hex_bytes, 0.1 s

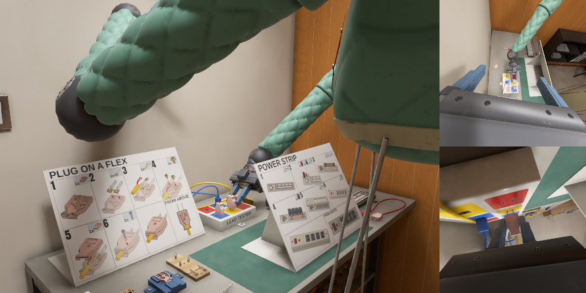R 49 445 1174, -50 53 -68, 78 -6 -62, 28. L -128 -11 1156, 66 62 42, 55 -2 -83, 110. Base. Camera 517, 0 21 98, 100 0 0

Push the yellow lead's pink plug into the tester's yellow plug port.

800800800800800800FE4800800800800800800000800800800
